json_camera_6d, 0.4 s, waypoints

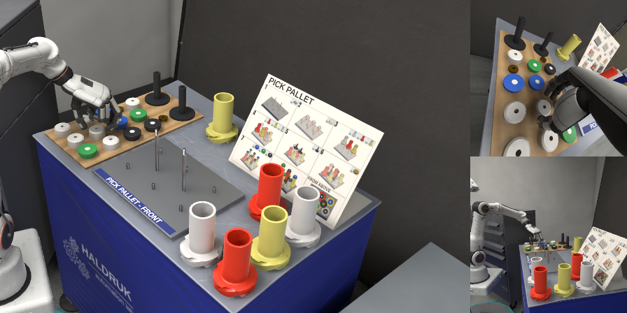R -448 -105 1795, -6 81 59, 99 -4 15, 58, tips 22 26 177, 34 107 178, 9 106 178, -14 57 94, -30 55 85. Base. Camera 1053, 6 -81 -59
{"arm": {"position": [-0.448, -0.105, 1.795], "rotation": [-0.143, -0.592, 0.793, 0.988, -0.037, 0.151], "gripper": 0.058, "thumb": [0.022, 0.026, 0.177], "index": [0.034, 0.107, 0.178], "middle": [0.009, 0.106, 0.178], "ring": [-0.014, 0.057, 0.094], "little": [-0.030, 0.055, 0.085]}, "base": [0.000, 0.000, 0.000]}

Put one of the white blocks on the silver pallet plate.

{"arm": {"position": [-0.449, -0.089, 1.807], "rotation": [-0.143, -0.593, 0.793, 0.988, -0.037, 0.150], "gripper": 0.046, "thumb": [0.022, 0.033, 0.177], "index": [0.034, 0.100, 0.178], "middle": [0.009, 0.098, 0.178], "ring": [-0.014, 0.057, 0.094], "little": [-0.029, 0.055, 0.085]}, "base": [0.000, 0.000, 0.000]}
